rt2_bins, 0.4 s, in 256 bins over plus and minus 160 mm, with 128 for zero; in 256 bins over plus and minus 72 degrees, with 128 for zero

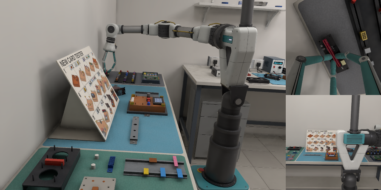R 706 -510 34, 13 1 -99, -56 83 -6, 8, tips 0 -10 199, 11 5 199, -9 5 199. Base. Camera 561 1130 398, -7 -95 -31, -100 6 6

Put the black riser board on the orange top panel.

0 128 130 153 127 128 129 255 128 128 128 128 128 128 128 128 128 128 128 128
